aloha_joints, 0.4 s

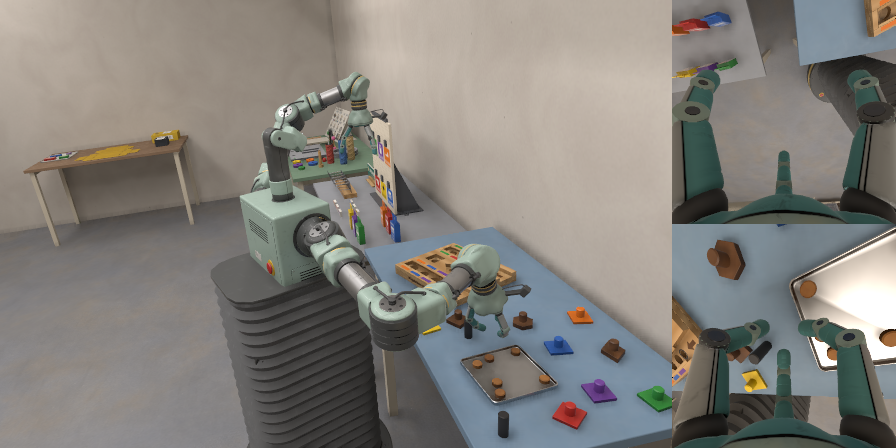R joints 112 104 -109 119 -118 88 -29, 346 -503 902, 34 12 -93, -88 -31 -36, 39, tips 0 -27 147, 23 14 146, -24 13 146. L joints 140 36 -122 68 -103 134 -114, 502 316 1216, 0 0 -100, 0 -100 0, 142, tips 0 82 147, 71 -41 147, -71 -41 147. Torso joints 308. Base. Camera -462 -1268 1648, 42 83 -37, 86 -49 -11
[2.450, 0.625, -2.136, 1.191, -1.805, 2.332, -1.983, 1.00, 0.000, 0.082, 0.147, 0.071, -0.041, 0.147, -0.071, -0.041, 0.147, 1.955, 1.810, -1.896, 2.081, -2.055, 1.533, -0.508, 0.27, 0.000, -0.027, 0.147, 0.023, 0.014, 0.146, -0.024, 0.013, 0.146, 0.308, 0.000, 0.000, 0.000]

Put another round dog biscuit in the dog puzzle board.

[2.449, 0.624, -2.136, 1.189, -1.805, 2.331, -1.983, 1.00, 0.000, 0.082, 0.147, 0.071, -0.041, 0.147, -0.071, -0.041, 0.147, 1.889, 1.995, -1.808, 1.873, -1.973, 1.608, -1.033, 0.27, 0.000, -0.027, 0.147, 0.023, 0.014, 0.147, -0.023, 0.014, 0.147, 0.308, 0.000, 0.000, 0.000]
